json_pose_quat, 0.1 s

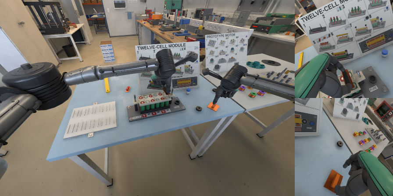R 606 -322 55, 1 0 -100, 78 -63 1, 33, tips 15 14 124, 15 80 125, 6 44 75, -10 40 66, -21 39 59. L 577 -38 132, 9 -24 -97, -94 -35 0, 21, tips 16 -23 124, 14 -72 125, 7 -45 63, -10 -43 56, -22 -42 51. Base. Head 6 35. Camera 144 9 451, 74 8 -67, 10 -99 -1
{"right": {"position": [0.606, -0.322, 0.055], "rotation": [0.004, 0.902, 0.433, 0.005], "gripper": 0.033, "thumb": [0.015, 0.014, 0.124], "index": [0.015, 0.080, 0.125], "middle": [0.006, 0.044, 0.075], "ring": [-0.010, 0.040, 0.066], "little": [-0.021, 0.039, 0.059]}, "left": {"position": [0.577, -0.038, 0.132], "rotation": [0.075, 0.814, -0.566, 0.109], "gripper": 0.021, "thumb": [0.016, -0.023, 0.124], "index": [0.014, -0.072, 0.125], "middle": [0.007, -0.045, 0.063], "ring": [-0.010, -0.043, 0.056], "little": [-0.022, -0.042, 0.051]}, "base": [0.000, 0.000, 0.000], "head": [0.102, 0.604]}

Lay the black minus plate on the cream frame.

{"right": {"position": [0.605, -0.323, 0.052], "ring": [-0.010, 0.040, 0.067]}, "left": {"position": [0.577, -0.038, 0.128], "rotation": [0.073, 0.812, -0.570, 0.107], "gripper": 0.006, "thumb": [0.016, -0.042, 0.119], "index": [0.017, -0.052, 0.120], "middle": [0.007, -0.044, 0.063], "little": [-0.021, -0.041, 0.052]}, "head": [0.103, 0.602]}
